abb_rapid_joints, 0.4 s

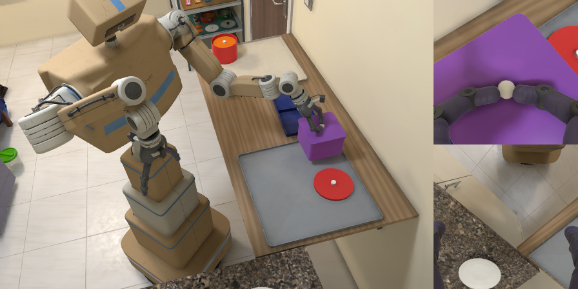R joints 127 28 -103 110 -84 32 80, 353 -209 1241, 0 0 -100, 0 100 0, 126, tips 0 -74 146, 0 74 147. L joints 35 4 6 76 16 -74 81, 607 394 1041, 58 16 -80, 26 -97 0, 12, tips 0 15 130, 0 -13 131. Torso joints 669. Base. Camera 935 -612 2095, -44 51 -74, 81 58 -9
T_ROB_R: MoveAbsJ [127.2,27.6,-102.8,109.7,-83.8,32.2,80.2], vmax, fine, tool0;
T_ROB_R: g_MoveTo 126.1;
T_ROB_R: Set_thumb [0.0,-74.4,146.1];
T_ROB_R: Set_index [0.0,73.6,146.7];
T_ROB_L: MoveAbsJ [35.0,4.4,6.0,76.2,15.6,-73.6,81.0], vmax, fine, tool0;
T_ROB_L: g_MoveTo 11.5;
T_ROB_L: Set_thumb [0.0,15.0,130.3];
T_ROB_L: Set_index [0.0,-13.1,131.2];
Set_torso [669.1];
Set_base [0.0,0.0,0.0];

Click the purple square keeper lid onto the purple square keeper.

T_ROB_R: MoveAbsJ [127.1,27.5,-102.9,109.5,-83.7,32.2,80.1], vmax, fine, tool0;
T_ROB_L: MoveAbsJ [26.7,1.7,25.2,96.6,7.1,-85.1,68.0], vmax, fine, tool0;
T_ROB_L: g_MoveTo 0.0;
T_ROB_L: Set_thumb [0.0,3.0,122.2];
T_ROB_L: Set_index [0.0,5.8,118.9];
Set_base [-0.1,-0.1,0.0];
